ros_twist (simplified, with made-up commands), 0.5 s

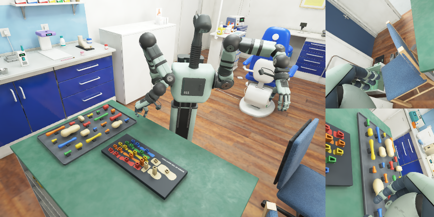R 333 -313 147, -14 0 -99, 1 -100 -1, 12, tips 13 21 104, 13 56 105, 5 37 63, -9 34 55. L 436 353 318, 0 0 -100, -100 0 0, 81, tips 13 10 103, 18 -89 104, 3 -89 105, -11 -90 102. Base. Camera 1265 -235 796, -84 4 -54, 1 100 5

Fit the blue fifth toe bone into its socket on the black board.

right_twist: {linear: {x: -0.107, y: -0.098, z: -0.076}, angular: {x: 0.01, y: 0.06, z: -0.69}}
right_gripper: {position: 0.013}
right_thumb: {thumb_x: 0.000, thumb_y: 0.000, thumb_z: 0.000}
right_index: {index_x: 0.000, index_y: 0.000, index_z: 0.000}
right_middle: {middle_x: 0.000, middle_y: 0.000, middle_z: 0.000}
right_ring: {ring_x: 0.000, ring_y: 0.000, ring_z: 0.000}
left_twist: {linear: {x: 0.000, y: -0.001, z: 0.000}, angular: {x: 0.00, y: 0.00, z: 0.00}}
left_gripper: {position: 0.081}
left_thumb: {thumb_x: 0.000, thumb_y: 0.000, thumb_z: 0.000}
left_index: {index_x: 0.000, index_y: 0.000, index_z: 0.000}
left_middle: {middle_x: 0.000, middle_y: 0.000, middle_z: 0.000}
left_ring: {ring_x: 0.000, ring_y: 0.000, ring_z: 0.000}
cmd_vel: {linear: {x: 0.000, y: 0.000}, angular: {z: 0.000}}
